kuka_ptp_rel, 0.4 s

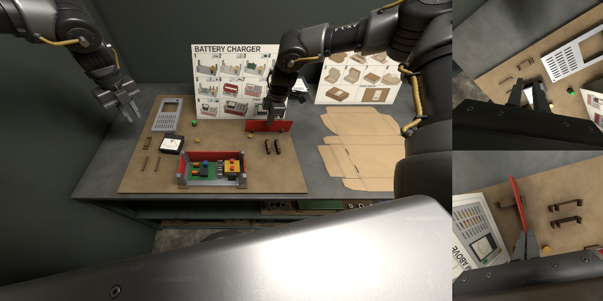R joints 112 31 -126 98 -64 15 -105, 551 -283 76, 0 0 -100, -98 19 0, 2. L joints 121 20 -128 87 -65 30 10, 590 230 166, 0 0 -100, 59 -81 0, 21. Torso joints 719. Base. Head -11 55. Camera 121 -14 544, 56 -11 -82, -19 -98 0

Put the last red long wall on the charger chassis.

R: PTP_REL {A1 7.90, A2 -0.03, A3 2.62, A4 1.01, A5 -5.88, A6 7.06, A7 0.02}
R: GRIP(0.0)
L: PTP_REL {A1 -0.05, A2 -0.04, A3 -0.04, A4 -0.12, A5 0.01, A6 0.04, A7 -0.07}
